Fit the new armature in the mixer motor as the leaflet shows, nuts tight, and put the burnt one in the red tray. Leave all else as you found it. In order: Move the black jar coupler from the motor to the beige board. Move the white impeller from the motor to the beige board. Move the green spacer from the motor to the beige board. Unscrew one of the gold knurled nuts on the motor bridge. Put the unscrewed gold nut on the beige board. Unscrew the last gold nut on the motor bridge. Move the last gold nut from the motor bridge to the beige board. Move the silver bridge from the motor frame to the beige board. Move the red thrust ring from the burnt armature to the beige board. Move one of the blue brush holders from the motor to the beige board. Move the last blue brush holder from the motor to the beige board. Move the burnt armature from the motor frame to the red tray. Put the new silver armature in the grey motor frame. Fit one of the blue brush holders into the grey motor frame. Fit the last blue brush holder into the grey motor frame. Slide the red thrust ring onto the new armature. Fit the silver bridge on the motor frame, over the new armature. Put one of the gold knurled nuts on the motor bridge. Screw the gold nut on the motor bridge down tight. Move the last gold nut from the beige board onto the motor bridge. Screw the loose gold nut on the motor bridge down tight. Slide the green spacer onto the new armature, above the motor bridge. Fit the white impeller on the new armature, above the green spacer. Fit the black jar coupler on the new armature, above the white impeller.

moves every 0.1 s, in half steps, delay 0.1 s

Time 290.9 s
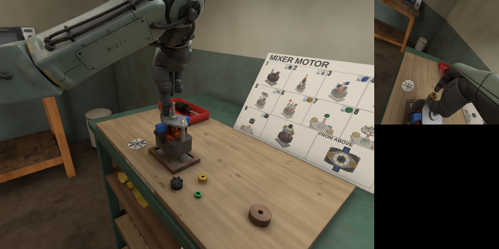C526 R487547378500600500485500599014t520533649i521580650m508553589r487549579e421517320

hold
hold
hold
R498502499
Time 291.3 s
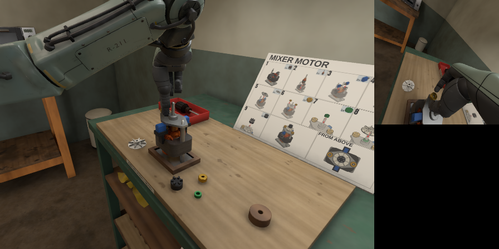C526 R487547378500600500485500599014t520533649i521580650m508553589r487549579e421517320

hold
hold
Ri500501500
R500502500t500504500i500497500
Rt500505500i500496500
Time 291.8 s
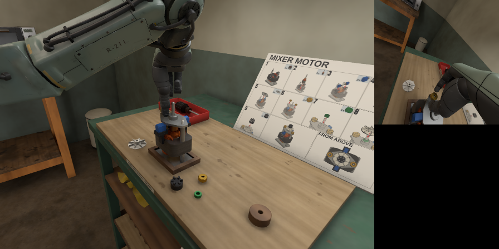C526 R487547377500600500485500599014t520534649i521580650m508553590r487549579e420517320

hold
Rt500504500i501496500
Rt500499500i501496500
R500500500500504500500i500496500
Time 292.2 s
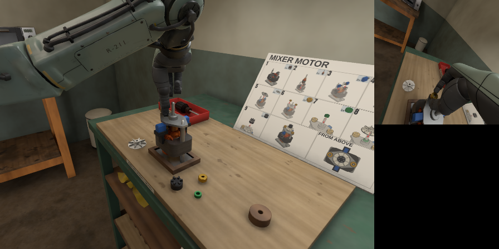C526 R487547377500600500485500599007t520537649i521575650m508553590r487549579e420517320

R500502500500530500500t500503499i500498499
R501502498500560500500t501510498i501493498m500500497r500500498
R499500497501574498500t501514496i502489496m500499496r500500496
R498498499501576498500t502515496i502487496
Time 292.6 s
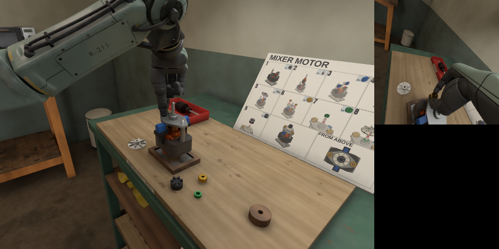C526 R487548377500600500523500597005t519539648i521573650m508553587r487549577e411523317

R500498500500576500500t502513496m500500496r500500497
R500498500500576500500i502486496m500500496r500500497
R500498500499574497500t503513496m500500496r500500497
R498498499499572497500i502487496m500500496r500500497
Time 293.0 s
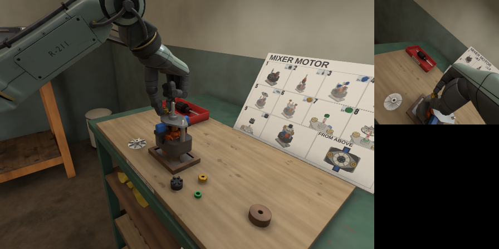C526 R487548377499600500573500568004t518539648i521572650m508552582r487549573e400527317

R498498499499572497500t503514496m500500496r500501497
R500500500498570499500
R500498500500570500500m500500497r500501497
R500498500498570499500
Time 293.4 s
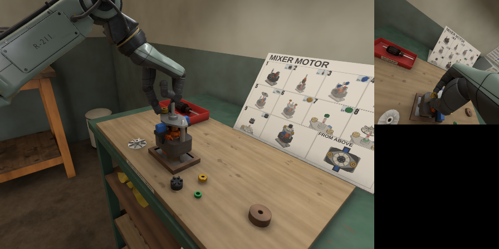C526 R487548377500600501598500520004t519540648i522573650m509552578r487550570e396528320

R500498500498550499500m500501498r500501498
R500498500498520499500
Rt504514496m500501499r499502499
hold
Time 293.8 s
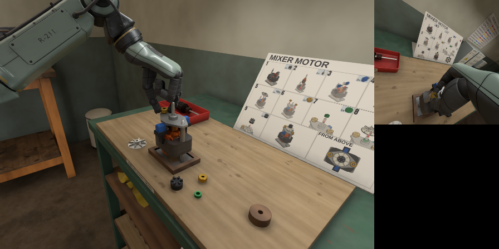C526 R487548377500600500600500498005t519539648i522572650m509553576r486551568e396527323

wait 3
R500496500
hold
hold
R500496500500504500500t502509497i501492497
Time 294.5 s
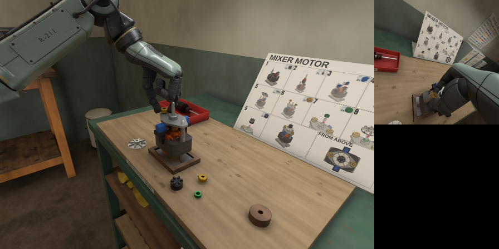C526 R487548377500600500600500498005t520539648i522572650m509554576r486552567e396527324

R500496500500506500500t500502499i500498499
R500496500500504500500t500499500i500501500
R500496500500498500500
R500496500500470500500i500501500
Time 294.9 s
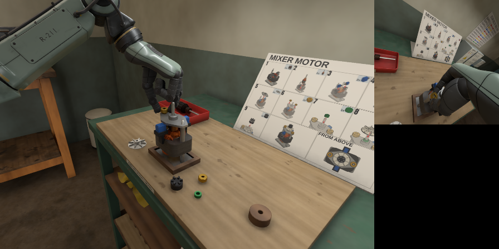C526 R487547377500600500600500495007t519537648i522574650m509554576r486552567e397527324

R500500500500442500500t501500500i500501500
R501500498500430500500t500497500i499504500
R501500498502428501500t500496500
R500502500502428501500i500502500
